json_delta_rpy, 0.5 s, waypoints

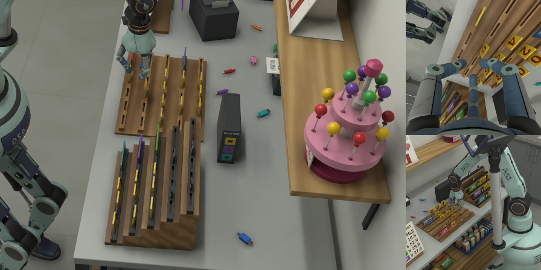R 321 243 960, 1 0 -100, 96 29 1, 30, tips 0 -23 147, 20 11 147, -20 12 147. Base. Camera 804 -989 2132, -14 67 -73, 94 32 11

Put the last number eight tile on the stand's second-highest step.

{"arm": {"position": {"x": -48.5, "y": 67.9, "z": -42.2}, "rotation": {"roll": 0.4, "pitch": 0.3, "yaw": 0.0}, "thumb": {"thumb_x": 0.0, "thumb_y": 0.1, "thumb_z": 0.0}, "index": {"index_x": -0.5, "index_y": -0.5, "index_z": -0.7}, "middle": {"middle_x": 0.6, "middle_y": 0.1, "middle_z": -0.8}}}
